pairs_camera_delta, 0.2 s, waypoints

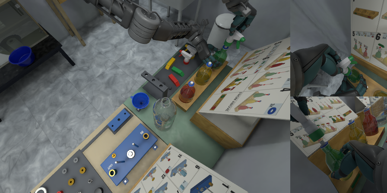R 403 -211 747, 90 34 26, -23 89 -38, 67, tips 15 6 124, 21 87 126, 4 88 125, -12 87 122. L 391 -282 592, 9 42 91, -93 37 -8, 11, tips 15 -32 124, 23 -58 125, 6 -57 125, -10 -44 56. Base. Camera 710, -9 -41 -91

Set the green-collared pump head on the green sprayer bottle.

R: position x=+1 y=-1 z=+0 rotation rx=+0.0 ry=-0.1 rz=+0.0 grip=-16 thumb thumb_x=+0 thumb_y=+3 thumb_z=+0 index index_x=+0 index_y=-6 index_z=+0 middle middle_x=+0 middle_y=-1 middle_z=+0 ring ring_x=+0 ring_y=-7 ring_z=+0 | L: position x=+0 y=+0 z=+0 grip=-11 thumb thumb_x=+1 thumb_y=-22 thumb_z=-8 index index_x=-1 index_y=+9 index_z=-4 middle middle_x=+0 middle_y=+12 middle_z=-6 ring ring_x=+0 ring_y=+0 ring_z=+0 | base forward=+0 left=+0 turn_left=+0.0
